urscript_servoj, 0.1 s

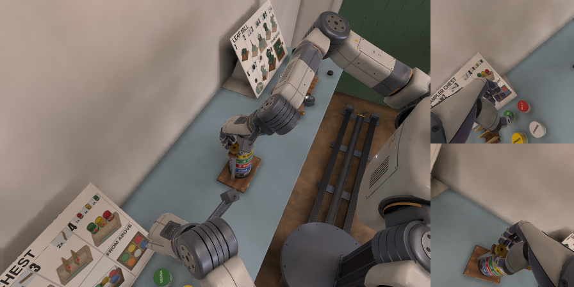R joints 112 2 -95 96 -105 91 -78, 500 103 1061, 0 0 -100, 99 -15 0, 29, tips 15 25 124, 20 68 125, 4 69 125, -12 69 121, -28 71 109. L joints 104 86 -85 115 82 -74 28, 489 404 1067, 0 0 -100, -100 5 0, 41, tips 15 -19 124, 21 -74 125, 4 -75 125, -13 -75 122, -28 -77 110. Torso joints 655. Base. Camera 311 505 1657, 33 -52 -79, -87 -50 -3
servoj([1.9530, 0.0311, -1.6551, 1.6712, -1.8311, 1.5962, -1.3657]) # right
rq_move(179) # right
set_thumb([0.015, 0.025, 0.124]) # right
set_index([0.020, 0.068, 0.125]) # right
set_middle([0.004, 0.069, 0.125]) # right
set_ring([-0.012, 0.069, 0.121]) # right
set_little([-0.028, 0.071, 0.109]) # right
servoj([1.8156, 1.4970, -1.4876, 2.0084, 1.4325, -1.2855, 0.4880]) # left
rq_move(147) # left
set_thumb([0.015, -0.019, 0.124]) # left
set_index([0.021, -0.074, 0.125]) # left
set_middle([0.004, -0.075, 0.125]) # left
set_ring([-0.013, -0.075, 0.122]) # left
set_little([-0.028, -0.077, 0.110]) # left
set_torso([0.655])
set_base([0.000, 0.000, 0.0000])

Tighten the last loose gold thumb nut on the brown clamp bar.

servoj([1.8989, 0.1880, -1.6112, 1.7766, -1.8620, 1.3174, -1.8504]) # right
rq_move(176) # right
set_middle([0.004, 0.070, 0.125]) # right
set_ring([-0.012, 0.070, 0.121]) # right
set_little([-0.028, 0.072, 0.109]) # right
servoj([1.8155, 1.4962, -1.4877, 2.0078, 1.4317, -1.2863, 0.4880]) # left
set_little([-0.028, -0.077, 0.109]) # left
set_base([0.000, 0.000, 0.0002])
